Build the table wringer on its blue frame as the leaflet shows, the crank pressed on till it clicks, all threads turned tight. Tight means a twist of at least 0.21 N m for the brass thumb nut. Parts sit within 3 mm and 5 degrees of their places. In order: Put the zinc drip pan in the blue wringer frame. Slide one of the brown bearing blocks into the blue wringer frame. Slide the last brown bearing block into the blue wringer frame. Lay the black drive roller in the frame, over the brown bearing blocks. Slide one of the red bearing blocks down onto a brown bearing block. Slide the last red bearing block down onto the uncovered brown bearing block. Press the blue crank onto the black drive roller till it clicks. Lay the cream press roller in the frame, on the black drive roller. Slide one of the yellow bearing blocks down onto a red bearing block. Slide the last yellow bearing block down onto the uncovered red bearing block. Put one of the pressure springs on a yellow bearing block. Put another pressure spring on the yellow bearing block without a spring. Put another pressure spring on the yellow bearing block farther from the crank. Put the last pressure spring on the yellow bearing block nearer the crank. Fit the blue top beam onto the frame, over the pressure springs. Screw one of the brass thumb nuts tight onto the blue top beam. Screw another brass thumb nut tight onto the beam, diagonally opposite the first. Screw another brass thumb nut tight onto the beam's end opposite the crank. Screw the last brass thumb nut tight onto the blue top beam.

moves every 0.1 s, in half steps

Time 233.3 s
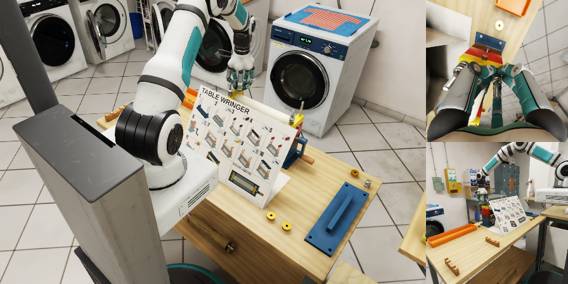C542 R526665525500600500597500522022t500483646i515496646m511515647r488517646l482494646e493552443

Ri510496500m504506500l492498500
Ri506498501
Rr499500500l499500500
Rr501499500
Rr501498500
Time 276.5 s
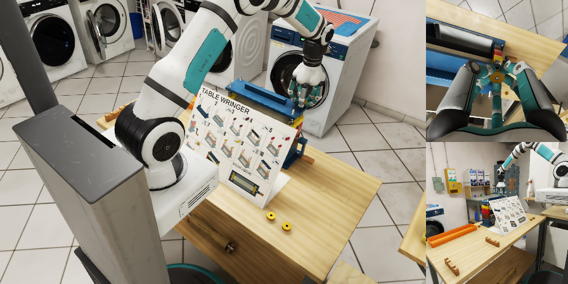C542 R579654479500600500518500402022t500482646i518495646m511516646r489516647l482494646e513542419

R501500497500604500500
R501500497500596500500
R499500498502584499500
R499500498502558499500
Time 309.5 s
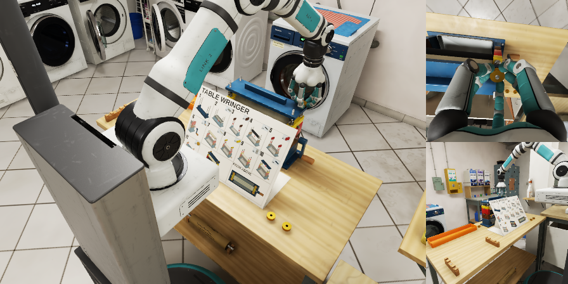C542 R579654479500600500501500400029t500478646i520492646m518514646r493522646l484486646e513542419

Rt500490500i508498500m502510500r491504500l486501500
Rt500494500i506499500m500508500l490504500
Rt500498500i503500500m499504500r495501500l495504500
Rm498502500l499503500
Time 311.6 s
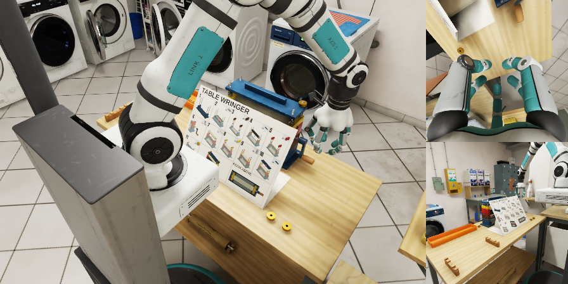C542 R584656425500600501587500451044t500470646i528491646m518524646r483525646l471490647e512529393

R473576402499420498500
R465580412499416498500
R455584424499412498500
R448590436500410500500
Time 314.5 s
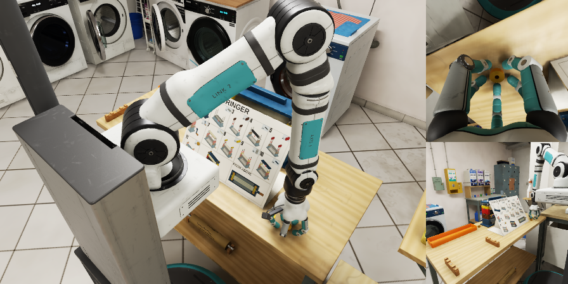C542 R558714391500600500545500589044t500470646i528491646m518524646r483524646l471490647e537552387

R497498499
hold
Rt500501500i499501500m500499500l502501500
Rt500504500i496502500m498497500r502497500l505502500
hold
Rt500504500i496501500m497497500r502497500l505502499
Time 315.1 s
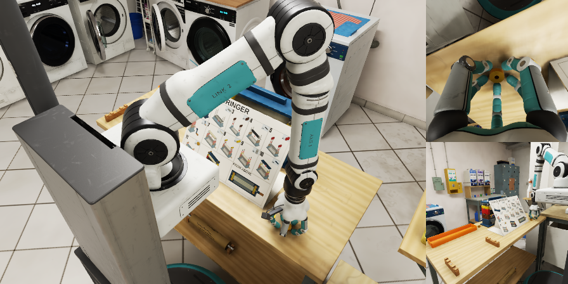C542 R558714391500600500545500589039t500473646i525492646m516522646r484522646l475492647e537552387

Rt500504500i495501500m497497500r502497500l505502499
Rt500504500m498497500r502497500l505502500
Rt500504500i495502500m498496500r502497500l504501500
Rt500504500i495502500m498496500r502496500l504501500
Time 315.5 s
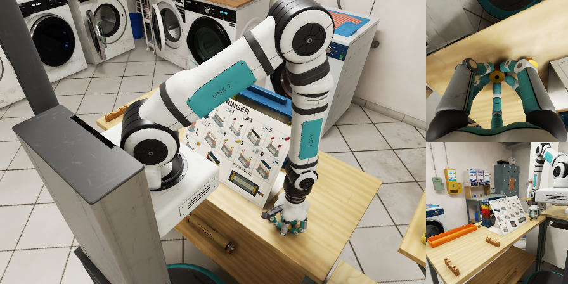C542 R558714391500600500545500589030t500478646i521493647m514519646r486519646l480494647e537552387

Rt500504500i498501500m497497500r502496500
Rt500504500i500500499m497497500r500501500l500499500
Rt500503498i493502496m497496497r504496497l506502497
Rt500511494i482506490m491487491r510486491l517505490
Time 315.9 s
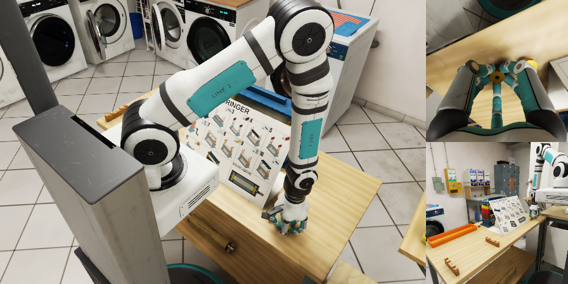C542 R558714391500600500545500589025t500481646i519494646m512517646r487518646l481494647e537552387

Rt500518489i473509483m485479483r516478483l527508482
Rt500516490i475508485m486480485r515479485l525508484
R499494498r515481486l524507485
R499480498i476509485r516481486l525507485
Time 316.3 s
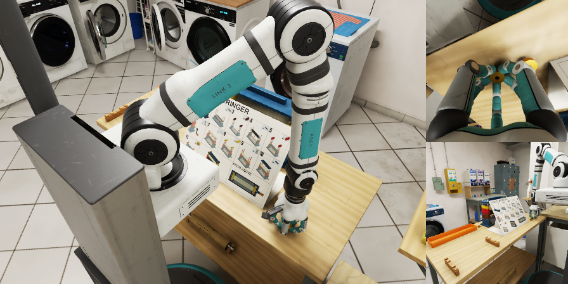C542 R558714390500600500545500589023t500482645i517494646m512516645r487516645l482495646e537552387

R496462502t500516491i476509484m486480485r516480485l525507484
R491438509500492500500i475510484m485479485l526507484
R482420518500480500500t500517489i474510482m484478483r517478483l527507482
R468410538500460500500t500518489i473511481m484478482r517478482l528507481
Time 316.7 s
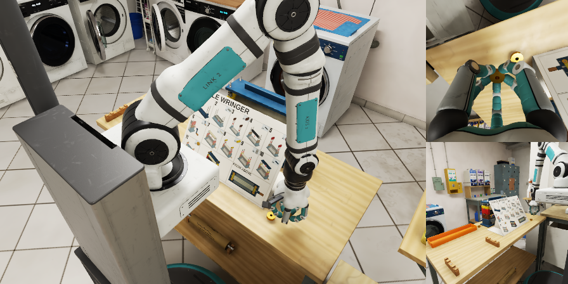C542 R555699394501600500535500594023t500482645i518494646m512516645r488516645l482495646e528541387

R453406557500442500500
R445408570500432500500
R444412577501428502500
R445416583501426502500
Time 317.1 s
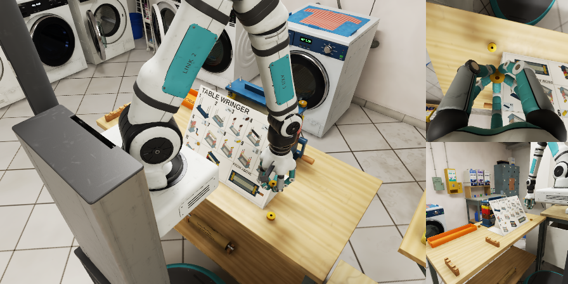C542 R544680409501600500484501599023t500482645i518494646m512516645r488516645l482495646e507526392

R447420587501426502500
R449424590501428502500
R452428596501428502500
R453430599501428502500
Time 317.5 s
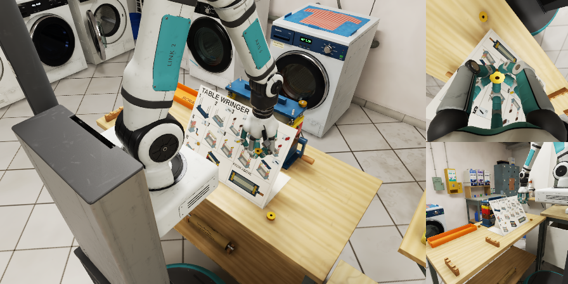C542 R533664430501600499435501576023t500482645i518494646m512516645r488516645l482495646e488519393

R454432601501430502500
R455436603501430502500i474512481l528506481
R456438605501430502500
R458438608501430502500
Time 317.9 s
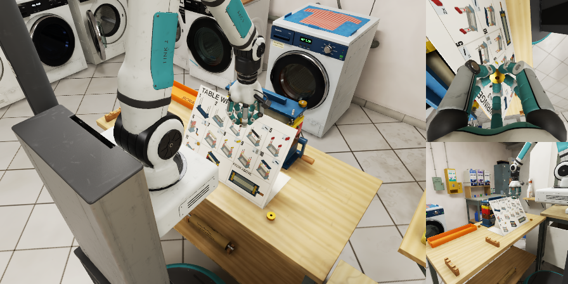C542 R523650452501600499406501533023t500482645i518494646m511516645r487516645l482495646e479517393

R461440609501430502500
R464448612501428502500
R468454614501424502500
R475466620501422502500
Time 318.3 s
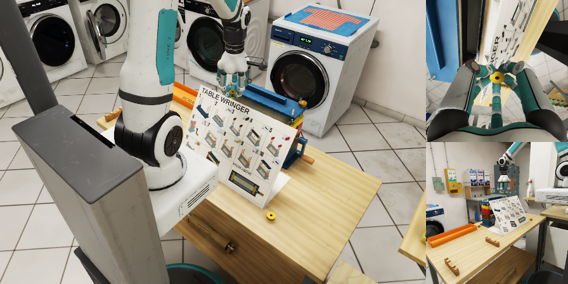C542 R516640474501600499401501485023t500482645i518494646m511516645r487516645l482495646e478519400

R483480623503422501500
R495500621503422501500i474512482r519479482
R505518614501426502500
R512528597501438502500
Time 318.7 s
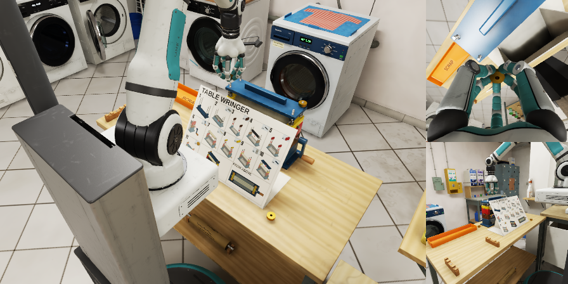C542 R514639501500600499426500433023t500482645i518494646m511516645r487516645l482495646e482527418

R513530576503450501500
R509530545503468501500
R503528519502484499500
R502514504
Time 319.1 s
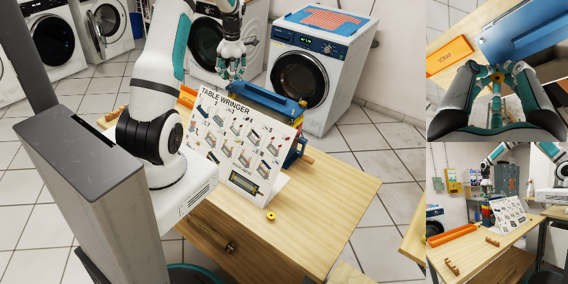C542 R515647513500600499447499415023t500482645i518494646m512516645r487516645l482495646e485535429

R502504499
hold
hold
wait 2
R502496495
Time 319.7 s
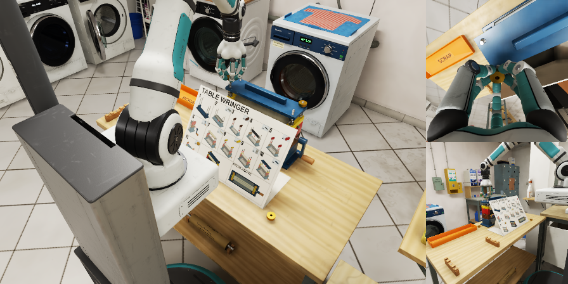C542 R516647513500600500446500416023t500482645i518494646m512516645r488516645l482495646e485535429

R501496493
hold
hold
hold
R501502497
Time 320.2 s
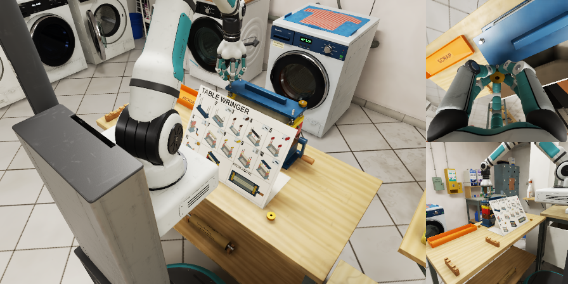C542 R516647513500600500446500416023t500482645i518494646m512516645r488516645l482495646e485535429

R501508497
R501508497
R501506497
R500510496
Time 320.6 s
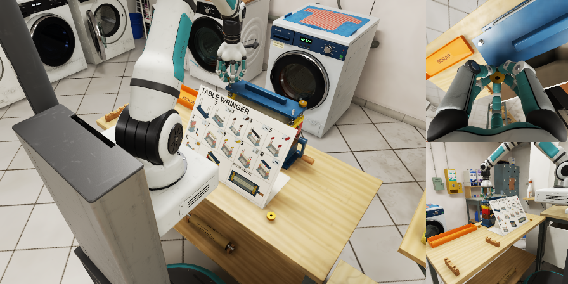C542 R516649513500600500446500416023t500482645i518494646m512516645r488516645l482495646e485536430

R498516496
R499518498
R501518497
R501510497
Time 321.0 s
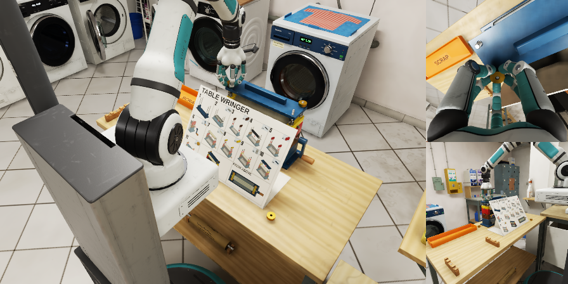C542 R516653513500600499446500416023t500482645i518494646m512516645r488516645l482495646e486537431

hold
hold
R501500497501516502500
R501500497501534502500i475513482m484477481r520480482
R501500497500556500500
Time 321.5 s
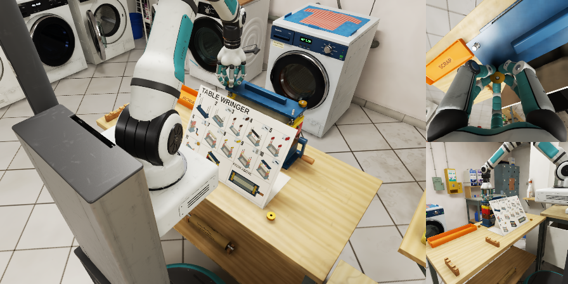C542 R516654513500600500437500423023t500482645i518494646m512516645r488516645l482495646e486537431

R501500497500576500500
R501500497502590499500
R501500497502600499500
R501500497500604500500r518478482l528504481
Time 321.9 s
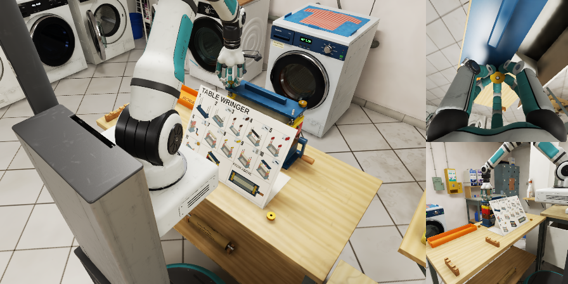C542 R516654513500600500406500467023t500483645i518494646m512516645r489517645l482495645e486537431

R499500498500604500500
R499500498500604500500
R499500498501606502500
R499500498503606501500
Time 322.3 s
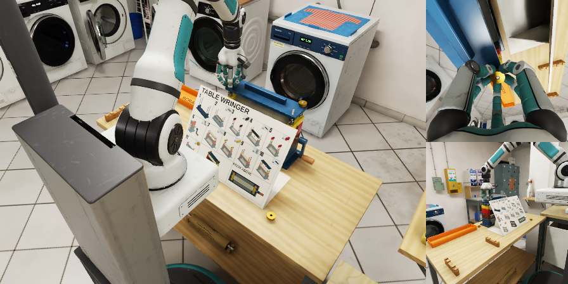C542 R516654512500600500414500551023t500482645i518494646m512516645r488516645l483495645e486537431

R499500498502604499500
R499500498500604500500
R499500498500606500500
R500500500500606500500
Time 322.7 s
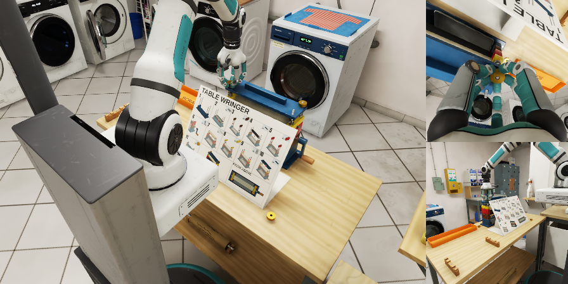C542 R516654512500600500475500597022t500482645i518494646m512516645r488516645l483495645e486537431

R500500500502604499500i475515482m483477481l528505482
R500500500502604499500
R500500500503604501500
R500500500501606502500
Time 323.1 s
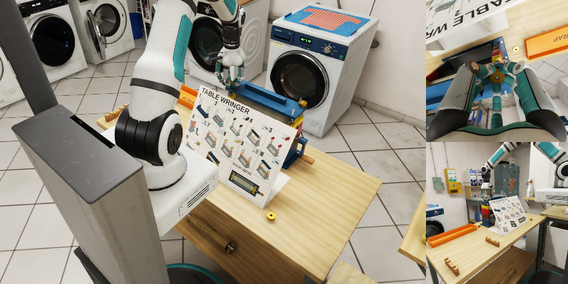C542 R516654512500600500550500587022t500482645i518494646m512516645r488516645l482494646e486537431

R500500500500606500500
R500500500500604500500
R502500499502604499500
R502500499502606499500
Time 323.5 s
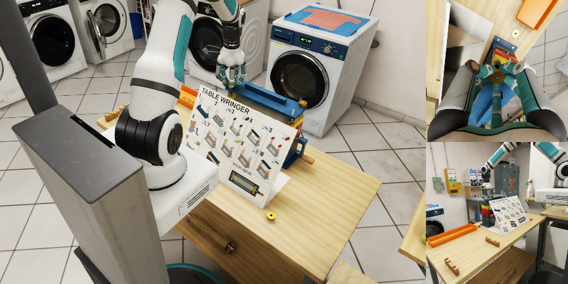C542 R515654512500600500596500526022t500482645i518494646m512516645r488516645l482494646e486537431

R502500499502606499500
R502500499500604500500
R502500499500604500500
R502500499500604500500
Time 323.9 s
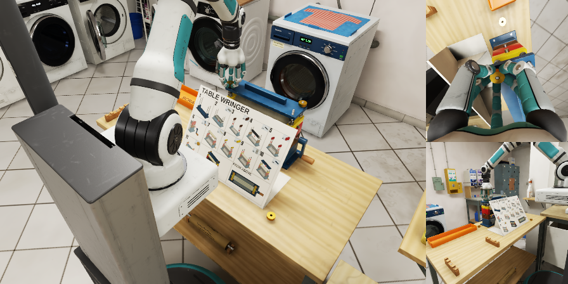C542 R515654513500600500587500451022t500482645i518495646m512516645r488516645l482494646e486537431

R502498499502604499500
R502498499502606499500
R502498499500606500500
R501498497500596500500i475514482r520480482
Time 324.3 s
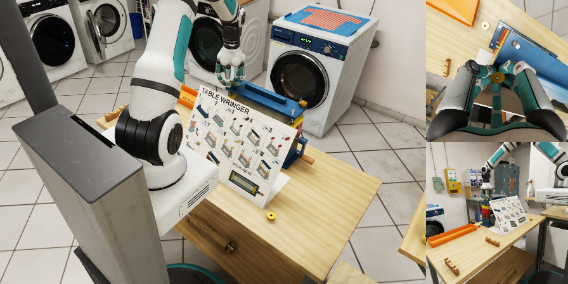C542 R515654513500600500536500407023t500482645i518495646m512516645r488516645l482495646e486537431

R501498497500584500500
R501498497500558500500
R501498497500526500500
hold
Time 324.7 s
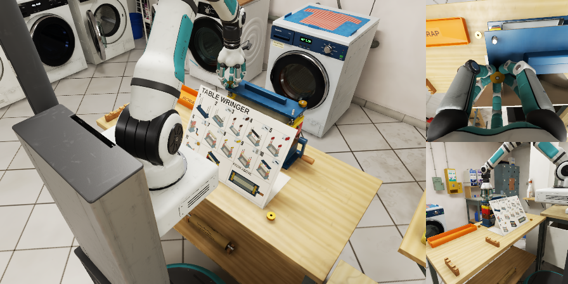C542 R516654513500600500484500401023t500482645i518495646m512516645r488516645l482495646e486537431

hold
R501500497502496499500t500513493i481509489m488483488r514485489l520504488
Rt500504498i494503497m496495497r505495497l506501497
R501500497500496500500t500499500i501500500m501500500r501500500l499500500
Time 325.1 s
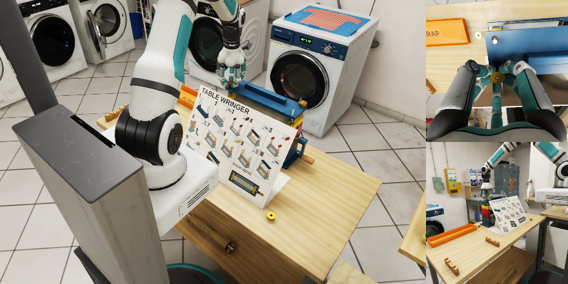C542 R516654513500600501485501401024t500482645i518495646m512517646r487517646l482495646e486537431

R501500497498490501500r500501500
R501500497500466500500t500499500m501500500
R500500496500438500500i501500500r500500499l500499500
R500498496500414500500t500497499i503499499m502502499r499502499l498499499
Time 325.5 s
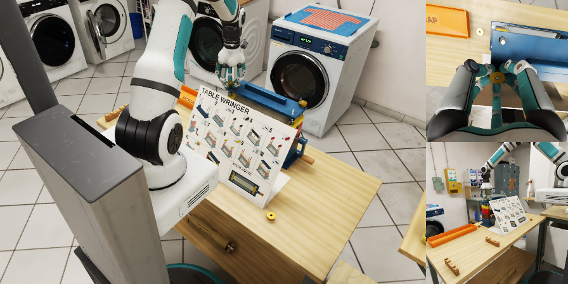C542 R516654513500600500510500401028t500480646i520494646m513518646r486518646l480494646e486537431

R500498496500402500500t500493500i507497500m504505500r497505500l493497500
R500498496500398500500t500491500m505506500r497506500l492497500
R498496496500398500500t500494501m503504501r498504501l494498501
R499496498500398500500t500498501m501501501r500501501l498500501
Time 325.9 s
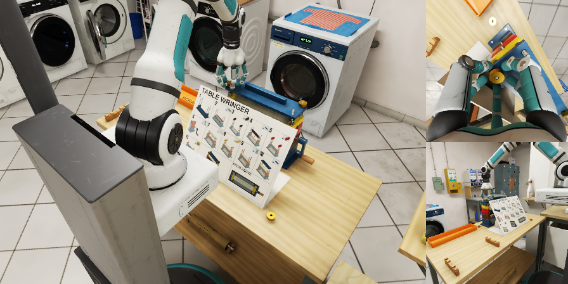C542 R516654513500600500575500434042t500472646i526492646m517523646r483523646l473491646e486537431

R499498498500398500500
R500498496501398502500m499499500
R500498496501398502500
R500496496500398500500
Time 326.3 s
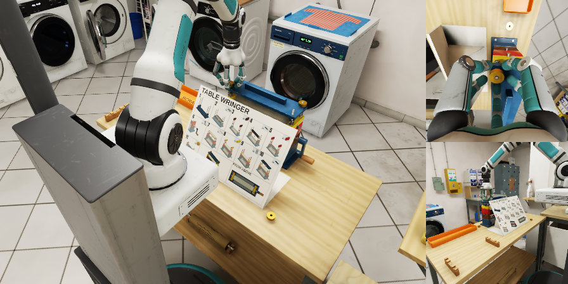C542 R515654513500600500600500505041t500472646i527491646m517523647r483523647l473492647e486537431

R499498498500398500500
R499498498500398500500
R501498497500398500500
R500496496500398500500
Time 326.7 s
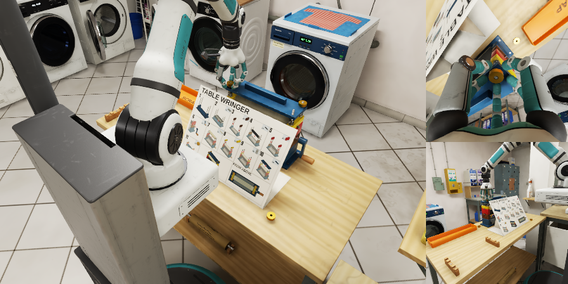C542 R515654513500600500568500573041t500472647i527491646m517523647r483523647l473492647e486537431

R500496496500398500500
R501498497500398500500
R501498497500398500500
R501498497500398500500
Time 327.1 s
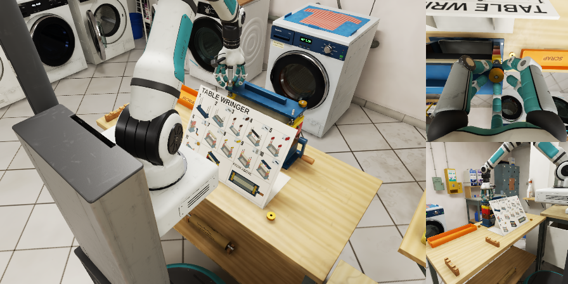C542 R515653513500600500497500600041t500472647i527491646m517523647r483523647l473492647e486537431

R501496497500398500500
R498496496500398500500
R498496496500398500500
R501498497500398500500
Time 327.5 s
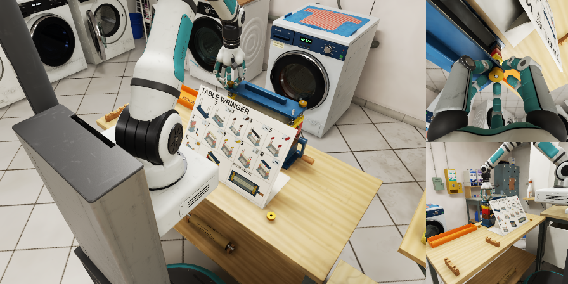C542 R515653513500600500429500570041t500472647i527491646m517523647r483523647l473492647e485537431

R501498497500398500500
R501498497500398500500
R500496496502398499500
R500496496501398502500
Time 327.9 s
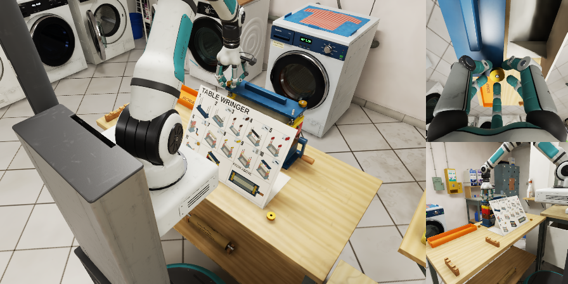C542 R515653513500600500400500500041t500472647i527491646m517523647r483523647l473492647e485537431

R500496496500398500500
R501498497500398500500
R499498498500402500500
R499498498500414500500
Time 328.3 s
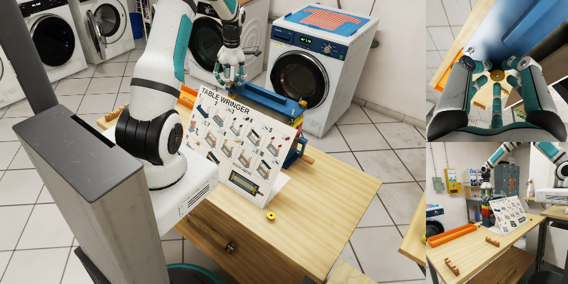C542 R515653513500600500427500431041t500472647i527491646m517523647r483523647l473492647e485537431

R501498497500436500500
R500498496500470500500
hold
R501496497502500499500
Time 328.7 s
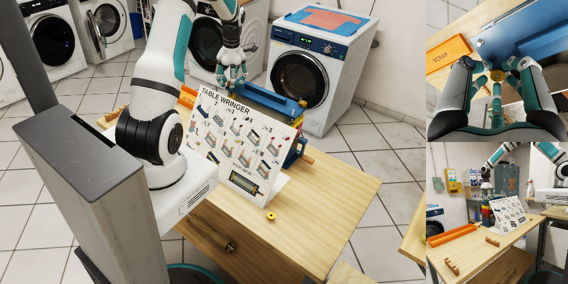C542 R515653513500600499450500414041t500472647i527491646m517523647r483523647l473492647e485537431

hold
hold
R500500496501502502500t500503500i497501500m498498500r502497500l504501500
R500500496501504502500t500505500i496501500m497496500r503495500l505501500
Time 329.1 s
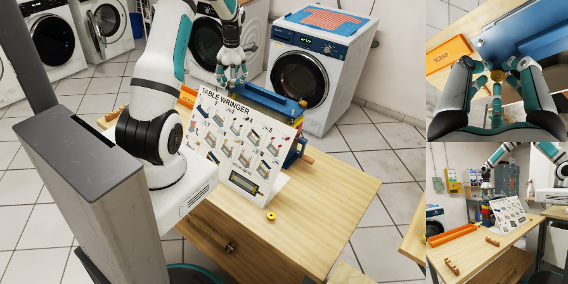C542 R515653513500600500449500414040t500472647i527492646m516523646r484523647l474492647e485536431

R501498497500504500500t500505500i496501500r503495500l506502500
R499496498500508500500t500505500i495501500m497496500r504495500l506502500
R498498496500526500500t500505500i495501500m497496500r504495500l506502500
R500498496500548500500t500505500i495501500m497496500r504495499l506502499
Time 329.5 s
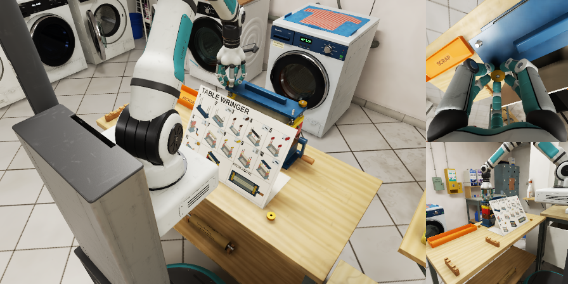C542 R515653513500600500441500419028t500479647i521493647m513518647r488517647l481494647e485537431

R501498497500574500500t500500499i500501500m497495500r501499499l506502499
R501498497500596500500t500505498i494503497m496495497r504493496l507502497
R500498496500604500500t500513493i483507490m489486490r511484489l517505490
R500498496500604500500t500520489i474510483m483478482r517476482l526508482
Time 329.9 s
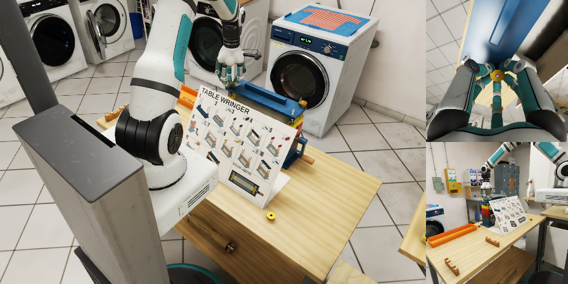C542 R515653513500600500404500472024t500480647i520492647m512516647r489516647l483495647e485537431

R500498496500604500500t500521487i472511481m482477480r518475480l529508479
R498498496500606500500i473512481
R498496496500606500500r518477481
R498496496500606500500t500520488l529506480
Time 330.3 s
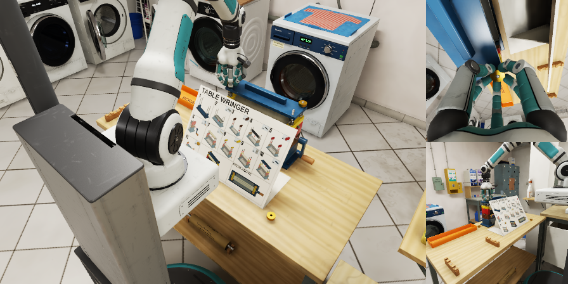C542 R516653513500600500408500540022t500481646i518491646m512515646r489514646l483496646e485537431

R498496496500606500500i474513482
R496496497501604502500
R496496497501604502500
R496496497500606500500
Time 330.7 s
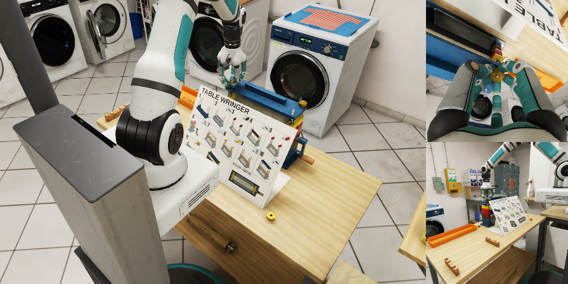C542 R516653513500600500473500596022t500481646i518492646m512515646r489515646l483495647e486537431

R496496497500606500500
R497496499500604500500
R497496499502604499500i475513482l529505479
R497496499503606501500
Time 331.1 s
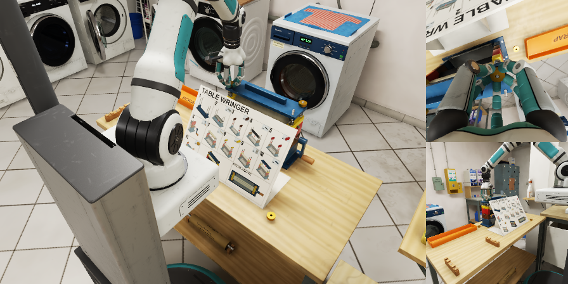C542 R516653512500600499541500591022t500481646i518492646m512516646r489515646l483495647e485537431

R497496499503606501500
R498496501500606500500
R498496501500606500500
R498496501503604501500
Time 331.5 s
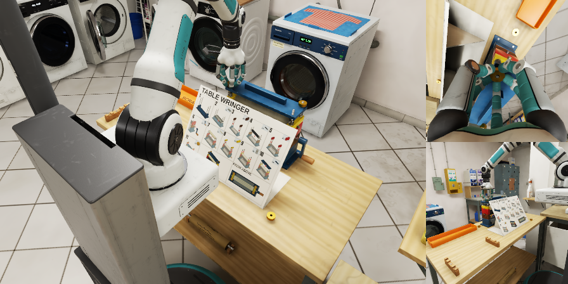C542 R516653512500600499597500525022t500481646i518492646m511516646r488515646l483495646e486537431

R498496501503604501500
R498496501502606499500
R498496501500606500500
R500496500502604499500i475513482r519478481l530504480
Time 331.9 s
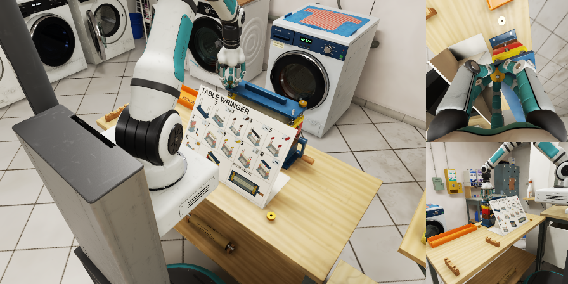C542 R515653512500600499586500448022t500481646i519492646m511516646r489515646l483495646e485537431

R500496500502604499500
R500496500502606499500
R500496500503606501500
R500496500502596499500
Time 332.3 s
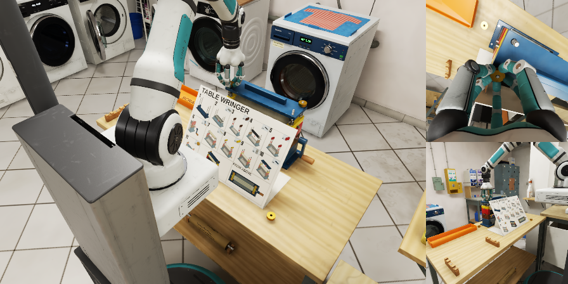C542 R515653513500600500524500403022t500481646i519493646m512516646r489515646l483495646e485537431

R502496499500582500500
R502496499500554500500
hold
R501496497502504499500
